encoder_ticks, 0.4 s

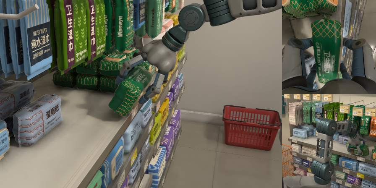R joints 55 -49 1 111 -4 32 -137, 630 -165 91, 59 0 -81, -56 72 -41, 102, tips 0 -62 158, 59 0 160, 0 59 160, -62 0 159. Torso joints 504. Camera 370 807 443, 23 -91 -36, -97 -25 3
2670,1496,2062,3309,2003,2411,488,102,0,-62,158,59,0,160,0,59,160,-62,0,159,504

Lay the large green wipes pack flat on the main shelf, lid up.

2668,1465,1982,3397,2026,2381,635,87,0,-48,158,39,-5,158,-3,42,158,-37,-6,157,504
